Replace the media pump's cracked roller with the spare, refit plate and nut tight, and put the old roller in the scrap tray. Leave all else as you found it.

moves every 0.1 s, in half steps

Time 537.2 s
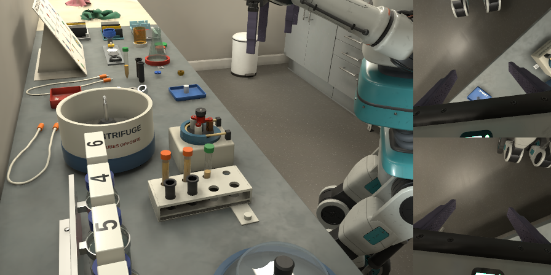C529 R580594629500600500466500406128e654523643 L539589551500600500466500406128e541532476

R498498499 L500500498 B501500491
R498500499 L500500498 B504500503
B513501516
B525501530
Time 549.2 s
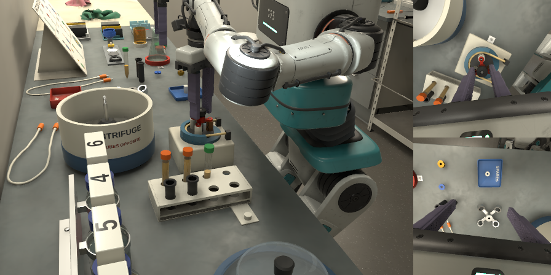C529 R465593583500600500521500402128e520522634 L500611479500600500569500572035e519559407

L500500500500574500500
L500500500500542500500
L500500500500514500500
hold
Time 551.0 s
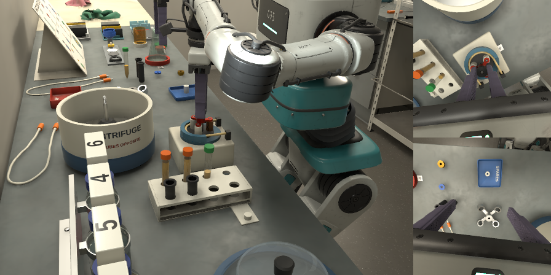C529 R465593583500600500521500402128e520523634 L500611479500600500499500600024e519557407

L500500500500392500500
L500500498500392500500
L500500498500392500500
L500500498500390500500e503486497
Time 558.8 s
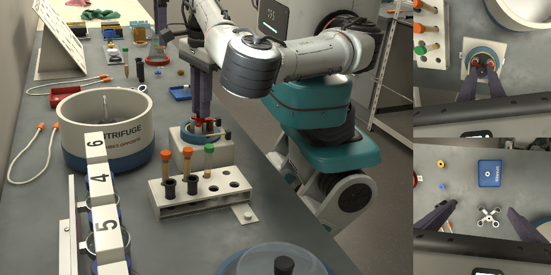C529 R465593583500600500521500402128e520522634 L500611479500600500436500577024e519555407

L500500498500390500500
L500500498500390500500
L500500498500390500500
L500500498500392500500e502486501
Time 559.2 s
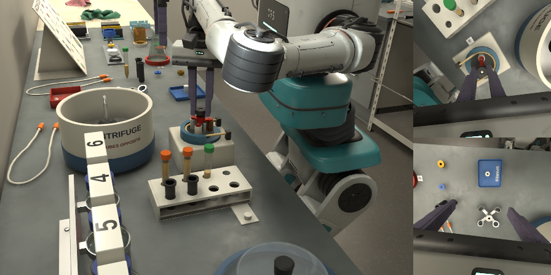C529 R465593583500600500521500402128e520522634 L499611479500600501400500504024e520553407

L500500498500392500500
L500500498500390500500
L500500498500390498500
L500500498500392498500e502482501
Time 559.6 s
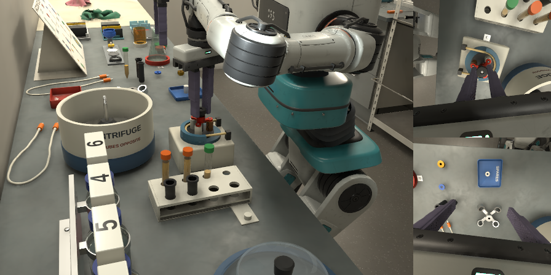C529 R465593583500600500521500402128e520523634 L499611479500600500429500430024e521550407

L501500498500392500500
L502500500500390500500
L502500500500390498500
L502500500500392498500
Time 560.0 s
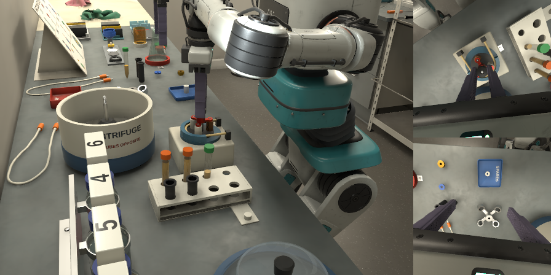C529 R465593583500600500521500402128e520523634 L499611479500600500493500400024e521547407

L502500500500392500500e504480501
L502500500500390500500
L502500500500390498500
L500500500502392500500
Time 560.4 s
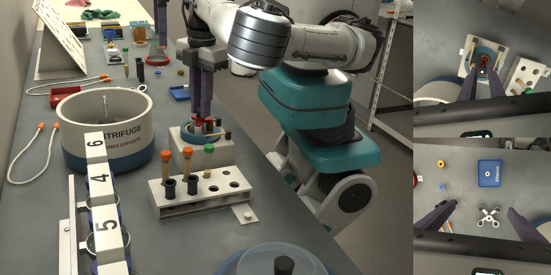C529 R465593583500600500521500402128e520523634 L499611479500600500576500435024e522544407

L500500500500392500500e506480499
L500500500500396500511
L500500500500422500500
L500500500500454500500
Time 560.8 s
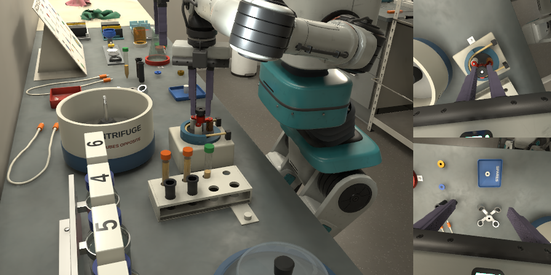C529 R465593583500600500521500402128e520523634 L499611479500600500600500491024e523540407

L500500500500480500500
L500500500500494500500
hold
hold
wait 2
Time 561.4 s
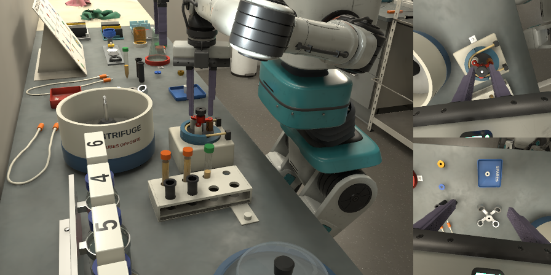C529 R465593583500600500521500402128e520523634 L499611479500600500600500501035e523540407

L500500500500532500500
L500500500500566500500
L500500500500586500500
L502500500500598500500e498512499
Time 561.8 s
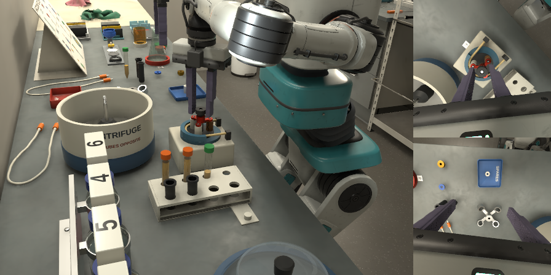C529 R465593583500600500521500402128e520523634 L500611479500600500588500452035e522542407

L500500500500606500500
L500500500500606500500
L500502500500606500500
L500500500500606500500e498508500
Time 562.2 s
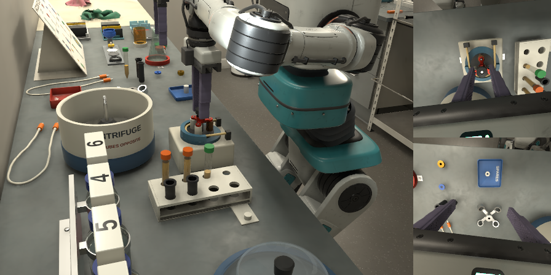C529 R465593583500600500521500402128e520522634 L500611479500600501526501403035e522546406

L500500500500606500500
L500500500498606500500
L500500500498606500500
L500500500500606500500
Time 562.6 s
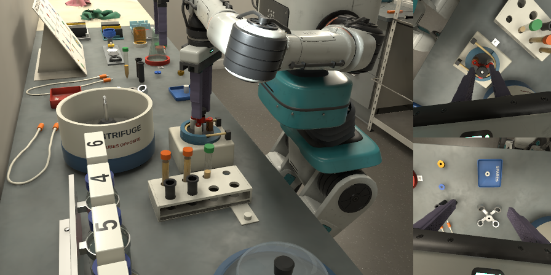C529 R465593583500600500521500402128e520523634 L500611479500600500448500414035e521548407

L500500500500606500500e499512496
L500500500500606500500
L500500500500606500500
L500500500500606500500e498510500
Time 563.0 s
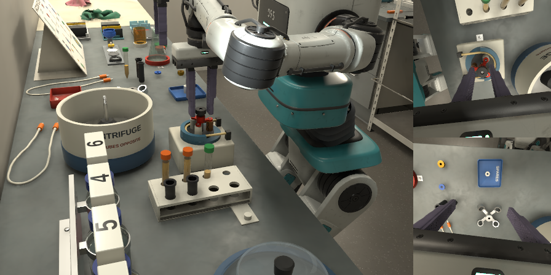C529 R465593583500600500521500402128e520522634 L500611479501600500403501478035e520552407

L500500500500606502500
L500500500500606502500
L500500500500606500500
L500500500498606500500e497506503
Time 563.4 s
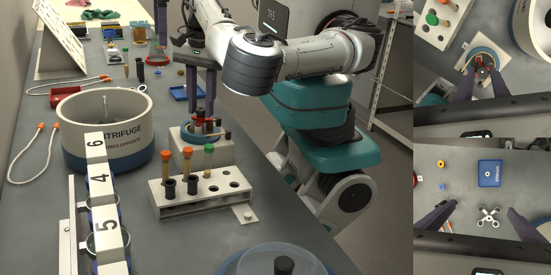C529 R465593583500600500521500402128e520523634 L500611479500600501411500546035e520554407

L500500500500606500500
L500500500500608500500
L500502498500606500500
L500500500500606500500e500508498
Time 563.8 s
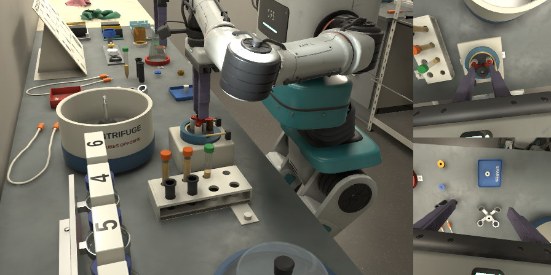C529 R465593583500600500521500402128e520523634 L500611478500600500472500596035e519557407

L500500500500606500500
L500500500500606502500
L500500500500606502500e500508500
L500500500500604500500
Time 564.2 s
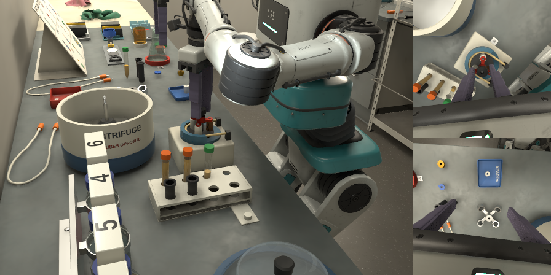C529 R465594583500600500521500402128e520523634 L500611478500600500550500587035e519558407

L500500500500594500500
L500500500500576500500
L500500500500544500500
hold
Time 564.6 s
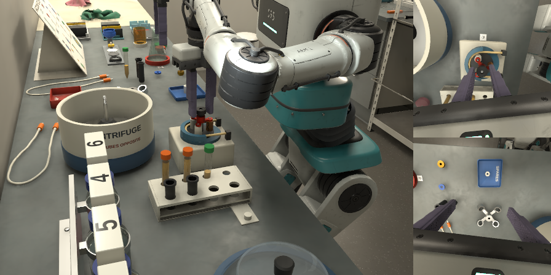C529 R465593583500600500521500402128e520523634 L500611479500600500588500547035e519560408

hold
L500500500500500500480
hold
hold
hold
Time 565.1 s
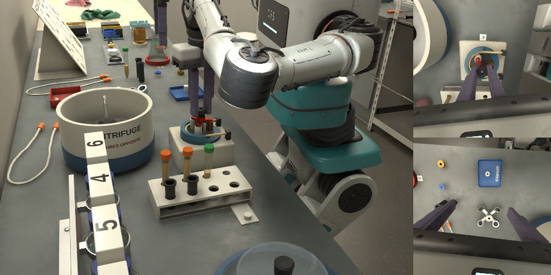C529 R465593583500600500521500402128e520523634 L500611479500600500588500547024e519560408

hold
hold
L500500500500494500500
L500500500500466500500e501492498
L500500500500432500500
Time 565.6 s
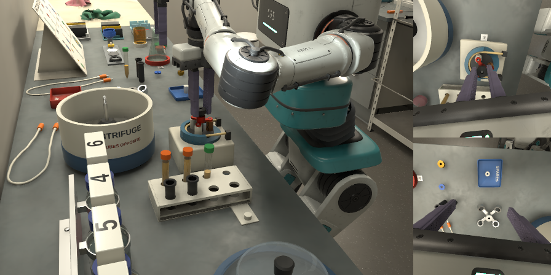C529 R465593583500600500521500402128e520522634 L500611479500600500583500556024e519559408

L500500500500408500500
L500500500500398500500e500488502
L500500500500392500500
L500500500500390500500
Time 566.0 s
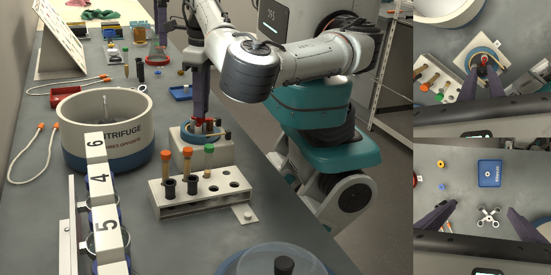C529 R465594583500600500521500402128e520523634 L500611479500600500533500595024e519557407

L500500500500392500500
L500500500500392500500e503488495
L500500500500390500500
L500500498500390500500
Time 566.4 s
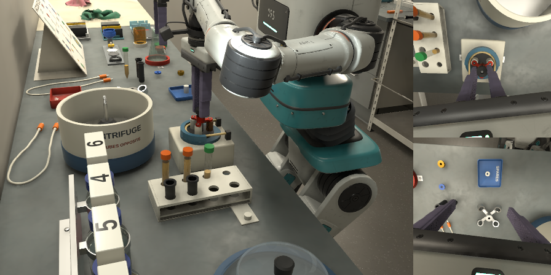C529 R465593583500600500521500402128e520522634 L500611479500600500444500583024e519555407

L500500498502392500500e505486497
L500500498502392500500
L500500498500390500500
L500500498500390500500
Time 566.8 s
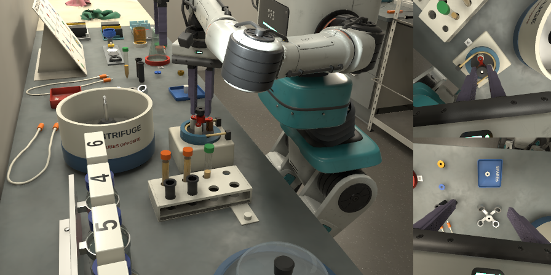C529 R465594583500600500521500402128e520523634 L499611479500600500403500525024e520552407

L500500498500390500500
L500500498500390500500e504484499
L500500498500392500500
L501500498500392500500
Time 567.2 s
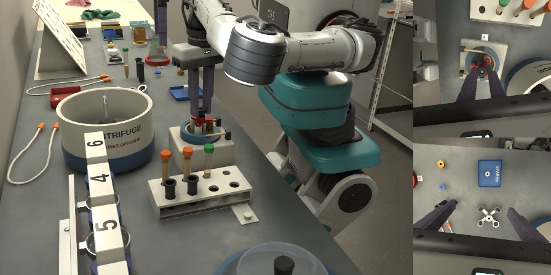C529 R465594583500600500521500402128e520523634 L499611479500600500422500437024e521550407

L501500498500390500500
L501500498500390498500e504482499
L502500500500392498500
L502500500500392500500
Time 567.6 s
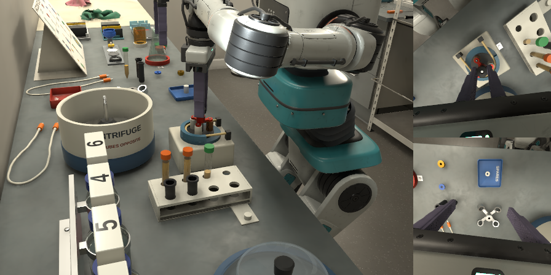C529 R465593583500600500521500402128e520522634 L499611479500600500493500400024e521547407

L502500500500392500500
L502500500500390498500e504480501
L502500500500390500500
L502500500500392500500
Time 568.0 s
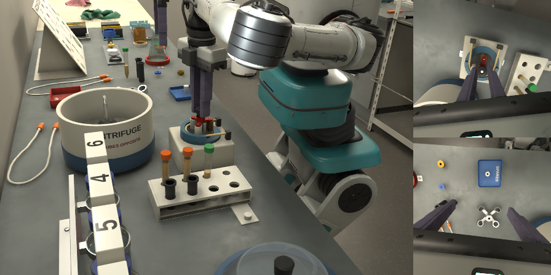C529 R465594583500600500521500402128e520523634 L499611479500600500569500428024e522543407

L502500500502392500500
L500500500502396500511
L500500500500422500500
L500500500500454500500
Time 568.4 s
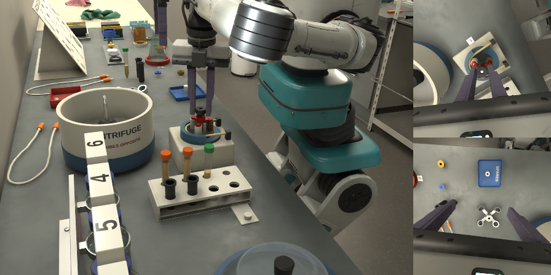C529 R465593583500600500521500402128e520523634 L499611479500600500599500486028e523541407

L500500500502480500500
hold
L500500500500500500500
hold
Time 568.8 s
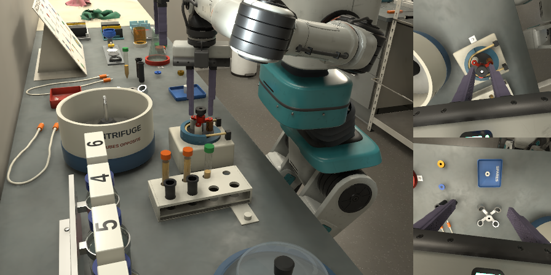C529 R465593583500600500521500402128e520523634 L500611478500600500600500501035e523541407

hold
hold
L500500500500530500500e502494500
L500500500500564500500
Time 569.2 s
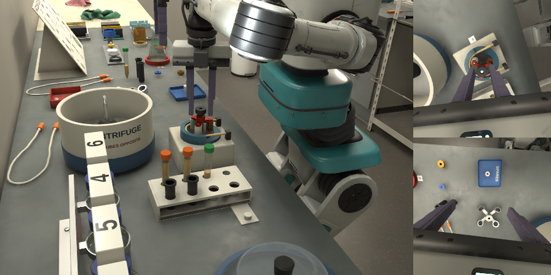C529 R465593583500600500521500402128e520523634 L500611478500600500600500492035e523540407

L500500500500588500500
L500500500500600500500
L500500500500604500500
L500500500500606500500
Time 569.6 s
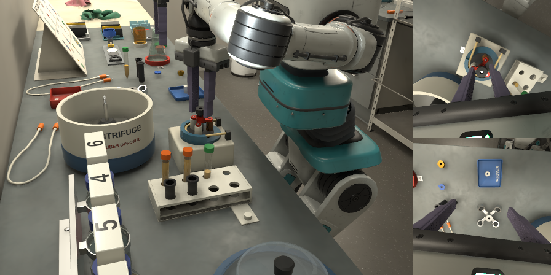C529 R465593583500600500521500402128e520523634 L500611478500600500569500428035e522544407

L500500500500606500500e498512499
L500500500500606500500
L500500500500606500500
L500500500500606500500
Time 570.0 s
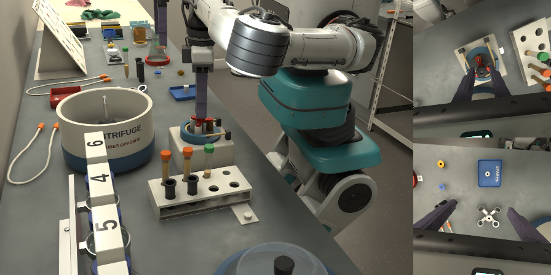C529 R465593583500600500521500402128e520523634 L500611478500600500496500400035e521547406

L500500500500606500500e497508503
L500500500500606500500
L500500500500606502500
L500500500500606502500
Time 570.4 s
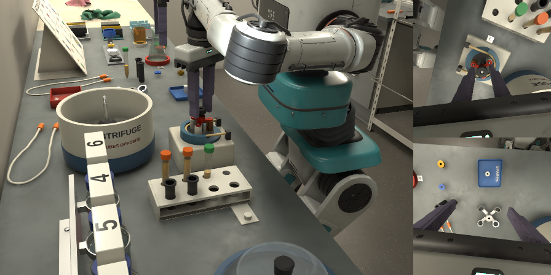C529 R465593583500600500521500402128e520523634 L500611478500600500433501426035e521550406

L500500500498606500500
L500500502498606500500e496508501
L500500500500606500500
L500500498500606500500
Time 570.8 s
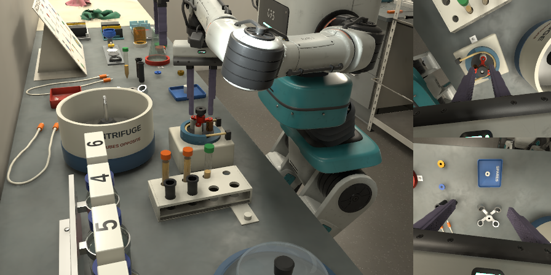C529 R465593583500600500521500402128e520522634 L500610479500600500400500508035e520553407

L500502500500606500500e500508498
L500500502500606500500
L500500500500606500500
L500500500500606500500
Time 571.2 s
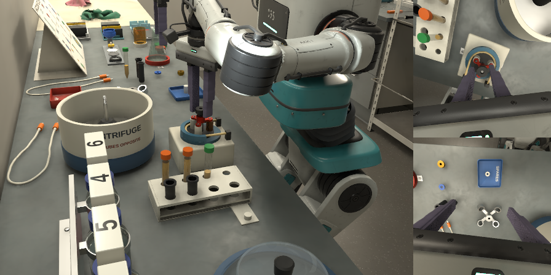C529 R465594583500600500521500402128e520523634 L500611479500600500429500570035e520555407

L500500500500606500500
L500500500500606502500e500506500
L500500500500606502500
L500500500500606500500
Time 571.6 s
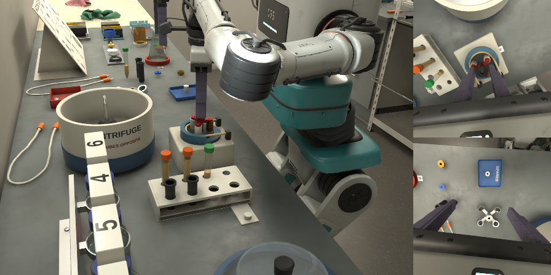C529 R465593583500600500521500402128e520522634 L500611479500600500511500599035e519557407

L500500500500606500500
L498500500500604500500
L500500500500594500500e500502500
L500500500500576500500
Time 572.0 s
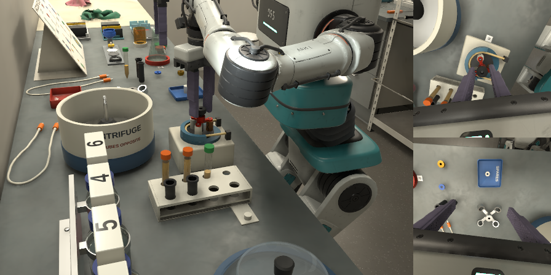C529 R465593583500600500521500402128e520522634 L499611479500600500577500564035e519559408

L500500500500544500500
hold
L500500500500502500500
L500500500500500500480
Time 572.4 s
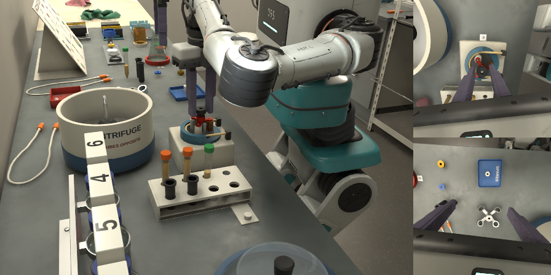C529 R465593583500600500521500402128e520522634 L499611479500600500588500547035e519559408

hold
hold
hold
hold
hold
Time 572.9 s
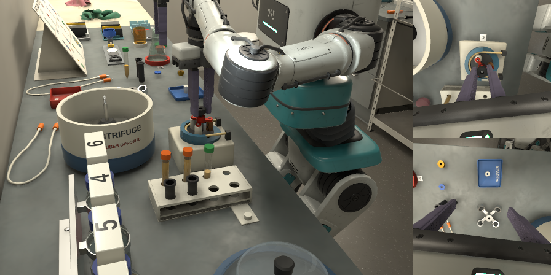C529 R465593583500600500521500402128e520522634 L499611479500600500588500548024e519559408

L500500500500494500500
L500500500500468500500
L500500500500438500500
L500500500500416500500
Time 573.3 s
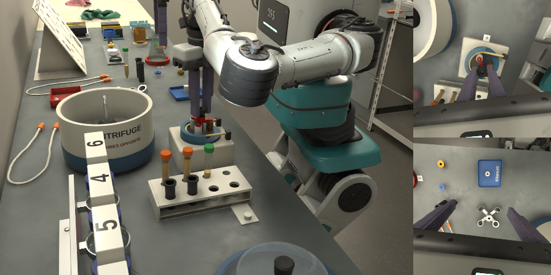C529 R465593583500600500521500402128e520522634 L499611479500600500579500562024e519559408

L500500500500402500500
L500500500500394500500e502486500
L500500500500394500500
L500500500500394500500
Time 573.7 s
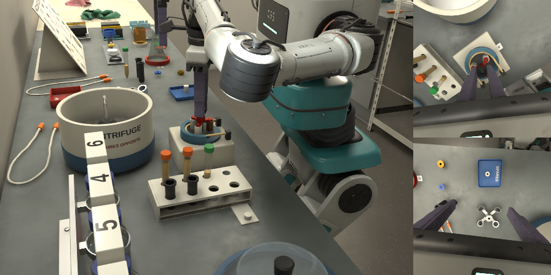C529 R465594583500600500521500402128e520523634 L499611479500600500506500600024e519557407

L500498500500394500500
L500498500500394500500e503488495
L500498500500392500500
L500498500500392500500
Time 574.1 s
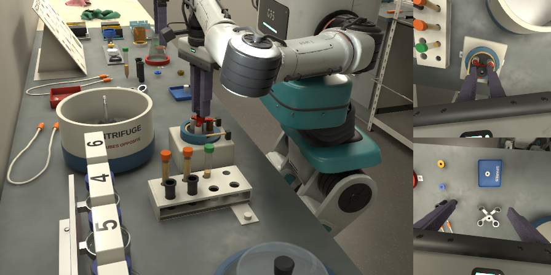C529 R465593583500600500521500402128e520522634 L499611479500600500440500580024e519555407

L500498500500394500500e503484497
L500498500500394500500
L500498500500394500500
L500498500502394500500
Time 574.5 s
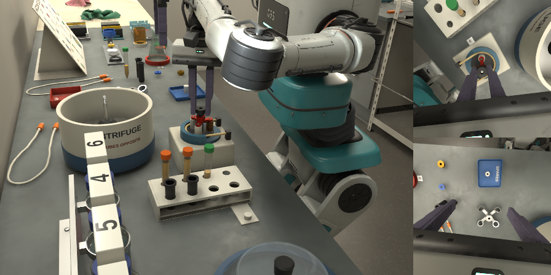C529 R465593583500600500521500402128e520523634 L499610479500600500400500502024e520552407

L500498500502394500500
L500498500500394500500e504482499
L500498500500394500500
L500498500500394500500
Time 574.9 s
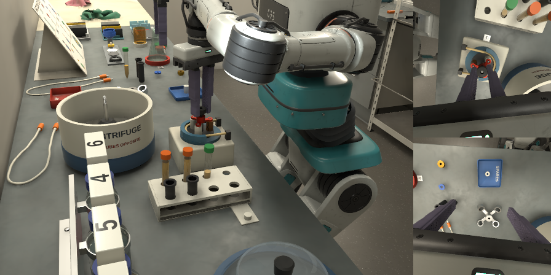C529 R465594583500600500521500402128e520523634 L499610479500600500422500437024e521549407

L500498500500394500500
L500496500500392500500e504482499
L500496500500392500500
L500496500500394500500
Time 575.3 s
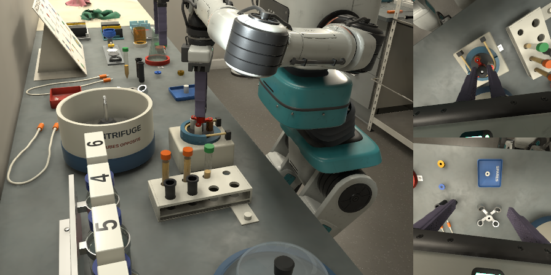C529 R465593583500600500521500402128e520522634 L499610479500600500502500400024e521546407

L500496500500394500500e506480499
L500496500500394500500
L500496500500394500500
L500496500500394500500
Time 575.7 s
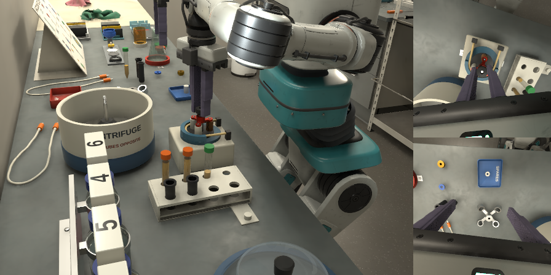C529 R465594583500600500521500402128e520523634 L499610479500600500573500432024e522543407

L500496500500396500500
L500496500500406500500e506480501
L500500500500424500500
L500500500500456500500
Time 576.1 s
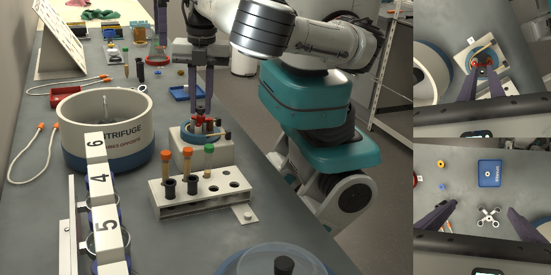C529 R465594583500600500521500402128e520523634 L499610479500600500600500494024e523539407

hold
hold
hold
L502486500
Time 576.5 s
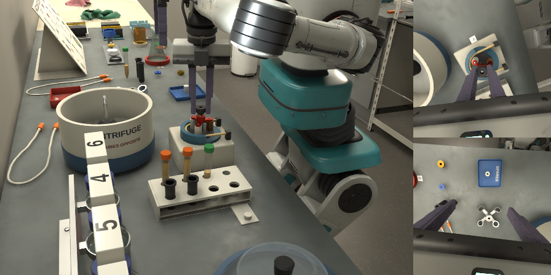C529 R465593583500600500521500402128e520523634 L499610479500600500600500501024e523539407

L500472502
L494462518500508500500
L490458537500518500500
L487468560500528500500
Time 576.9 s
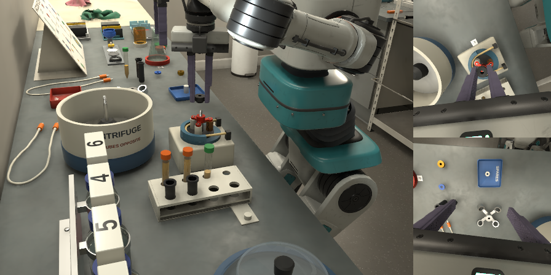C529 R465593583500600500521500402128e520523634 L498602483500600500600500494024e521536411

L484484573500534500500
L480496581500536500500
L480502581500536502500
L482508580502536501500e467500571
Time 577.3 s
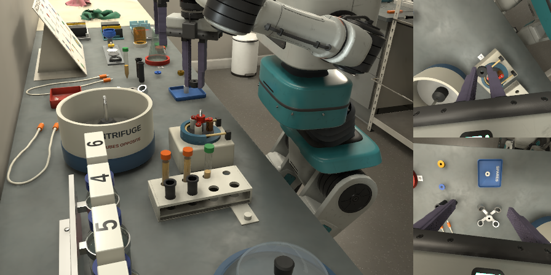C529 R465593583500600500521500402128e520523634 L495600500500600499595499468024e512535427

L481520578502534500500
L483550568500530500500
L486578553500524502500
L491596533502516501500
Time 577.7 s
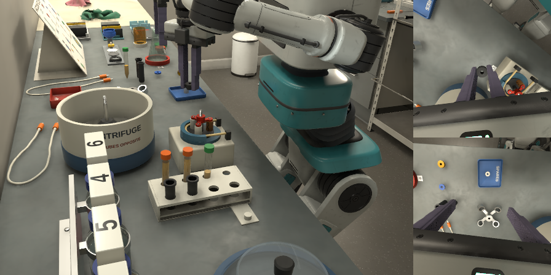C529 R465594583500600500521500402128e520523634 L491610514501600499585499447024e506540441

L496602517502508501500
L497600507
L500592502e493544504
L500574500e495532505
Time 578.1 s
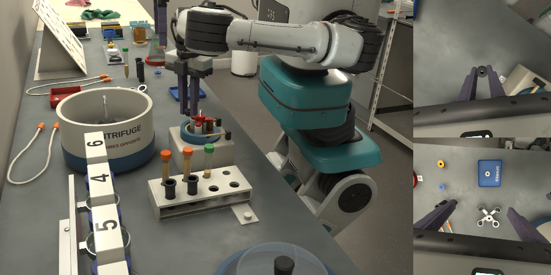C529 R465593583500600500521500402128e520523634 L491632517500600500583500444024e503551444

L500556500e497522505
L500538498e499516502
L500524498e499516502
L500510500500502500500
